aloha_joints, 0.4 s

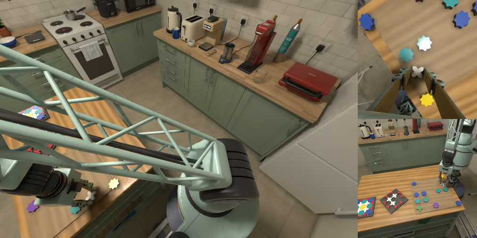R joints -48 46 132 3 2 -5, 408 416 42, 0 0 -100, 77 -64 0, 49. Torso joints 262. Base. Camera 33 160 821, 43 -40 -81, -68 -73 0
[-0.832, 0.804, 2.301, 0.049, 0.034, -0.094, 0.28, 0.262, 0.000, 0.000, 0.000]

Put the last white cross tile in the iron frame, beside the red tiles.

[-0.832, 0.808, 2.300, 0.054, 0.030, -0.101, 0.16, 0.262, 0.000, 0.000, 0.000]
